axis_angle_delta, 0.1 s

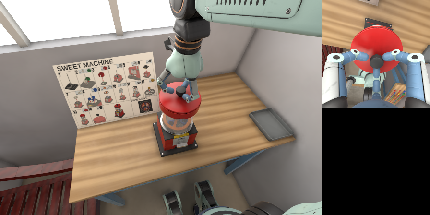R 346 44 296, 0 0 -100, -33 -94 0, 36, tips 0 -28 132, 22 12 133, -21 13 132. Base. Camera 63 189 619, 59 -17 -79, -28 -96 0

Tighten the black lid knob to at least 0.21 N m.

position: 0.0 0.0 0.0; rotation: 0.00 0.00 1.00 27.6; gripper: 3.8; thumb: 0.0 0.0 0.0; index: 0.1 0.1 0.0; middle: -0.2 0.1 0.0
base: 0.0 0.0 0.0
